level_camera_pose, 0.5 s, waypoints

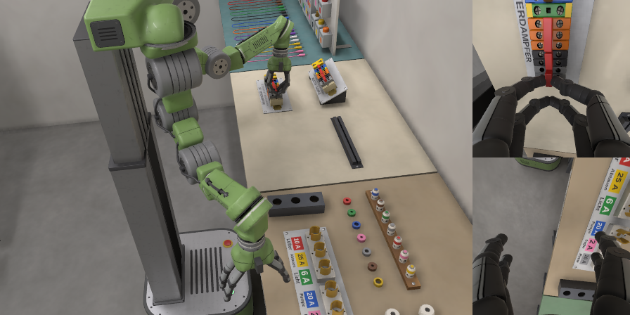R -21 915 613, 0 100 0, 95 0 30, 126, tips 18 -74 147, 18 74 147, -18 74 147, -18 -74 147. L 96 983 1541, -9 98 -18, 99 10 5, 2, tips 19 5 142, 18 -13 144, -18 -6 145, -18 2 145. Base. Camera 1057, -5 65 76, 100 7 0
R495729403500600500595500530126t500500500i500500500m500500500r500500500 L524746635491598482599510505002t500500500i500500500m500500500r500500500 B500500500

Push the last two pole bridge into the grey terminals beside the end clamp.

L524749635492598482599509505000t500464472i500555448m500551445r500449441
